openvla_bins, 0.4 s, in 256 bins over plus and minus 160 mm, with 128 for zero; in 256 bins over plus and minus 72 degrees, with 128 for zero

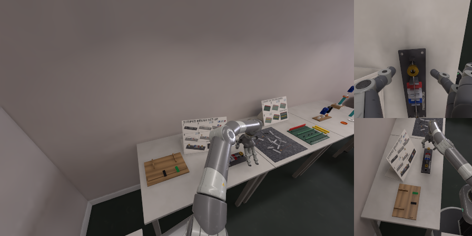R 537 282 979, 1 84 55, 22 54 -82, 89, tips 0 -57 176, 30 124 157, 0 56 178, -30 123 158. Camera 850, 0 -84 -55

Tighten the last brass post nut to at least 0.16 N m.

109 86 92 128 124 126 150 128 128 128 128 128 128 128 128 128 128 128 128
